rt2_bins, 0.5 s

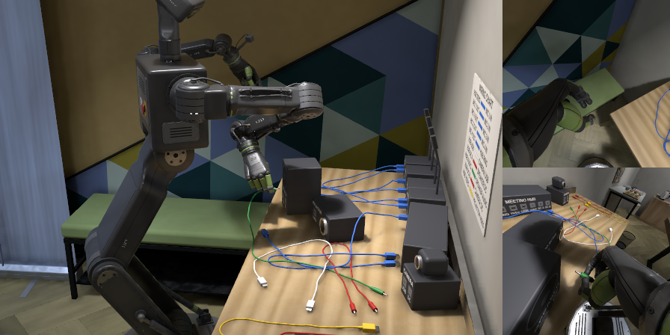R 295 -139 88, 34 -13 -93, -24 -97 4, 0, tips 18 35 106, 19 53 108, 6 45 63, -10 43 56, -22 42 51. L 421 390 292, 29 -47 -83, -60 -77 22, 20, tips 15 -29 124, 23 -64 126, 7 -64 125, -10 -40 66, -21 -39 60. Base. Camera -276 -1715 794, 29 89 -35, 95 -31 0

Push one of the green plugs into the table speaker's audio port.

0 115 180 86 128 115 141 255 128 124 131 127 131 131 128 128 127 128 128 128 128 128 128 128 128 128 128 128 128 202 128 128 128 128 128 128 128 128 128 128 128 128 128 128 128 128 128 128
